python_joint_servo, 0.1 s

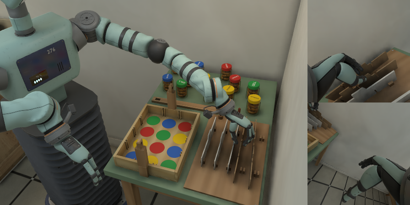R joints 96 69 -85 119 -141 81 -123, 508 -170 1038, -1 0 -100, 100 0 -1, 81, tips 13 -10 103, 18 89 104, 3 90 105. L joints 70 38 -54 46 63 -52 67, 737 271 914, 17 -19 -97, -93 -35 -9, 14, tips 13 -26 105, 18 -52 105, 4 -53 105. Torso joints 266. Base. Camera 993 -371 1624, -56 55 -62, 75 65 -9
right.servo_j([1.679, 1.197, -1.484, 2.069, -2.458, 1.408, -2.152])
right.gripper.move(0.081)
right.move_thumb(0.013, -0.010, 0.103)
right.move_index(0.018, 0.089, 0.104)
right.move_middle(0.003, 0.090, 0.105)
left.servo_j([1.216, 0.664, -0.941, 0.796, 1.092, -0.911, 1.165])
left.gripper.move(0.014)
left.move_thumb(0.013, -0.026, 0.105)
left.move_index(0.018, -0.052, 0.105)
left.move_middle(0.004, -0.053, 0.105)
torso.move(0.266)
base.move(0.000, 0.000, 0.000)

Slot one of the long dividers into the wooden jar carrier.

left.servo_j([1.201, 0.638, -0.946, 0.750, 1.064, -0.855, 1.142])
left.gripper.move(0.013)
left.move_thumb(0.013, -0.028, 0.105)
left.move_index(0.018, -0.051, 0.105)
left.move_middle(0.004, -0.052, 0.106)
